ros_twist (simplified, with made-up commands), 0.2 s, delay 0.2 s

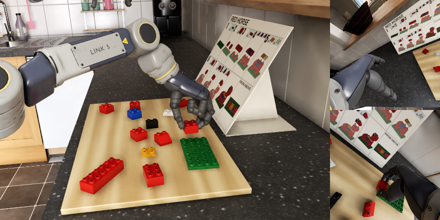R 591 -310 957, 0 1 -100, 98 -21 0, 26, tips 15 26 124, 24 67 125, 6 67 125, -10 41 57, -22 41 52. L 535 147 1218, 0 0 -100, -100 0 0, 96, tips 15 12 123, 21 -106 124, 4 -106 125, -13 -107 122, -28 -104 102. Base. Camera 286 -906 1253, 35 86 -36, 92 -39 -3

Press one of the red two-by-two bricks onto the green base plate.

right_twist: {linear: {x: -0.006, y: -0.034, z: -0.014}, angular: {x: 0.02, y: -0.01, z: -0.08}}
right_gripper: {position: 0.011}
right_thumb: {thumb_x: 0.000, thumb_y: 0.000, thumb_z: 0.000}
right_index: {index_x: 0.000, index_y: 0.000, index_z: 0.000}
right_middle: {middle_x: 0.000, middle_y: 0.000, middle_z: 0.000}
right_ring: {ring_x: -0.005, ring_y: 0.004, ring_z: -0.004}
right_little: {little_x: 0.000, little_y: 0.000, little_z: 0.000}
left_twist: {linear: {x: 0.000, y: 0.000, z: 0.000}, angular: {x: 0.00, y: 0.00, z: 0.00}}
left_gripper: {position: 0.096}
left_thumb: {thumb_x: 0.000, thumb_y: 0.000, thumb_z: 0.000}
left_index: {index_x: 0.000, index_y: 0.000, index_z: 0.000}
left_middle: {middle_x: 0.000, middle_y: 0.000, middle_z: 0.000}
left_ring: {ring_x: 0.000, ring_y: 0.000, ring_z: 0.000}
left_little: {little_x: 0.000, little_y: 0.000, little_z: 0.000}
cmd_vel: {linear: {x: 0.000, y: 0.000}, angular: {z: 0.00}}
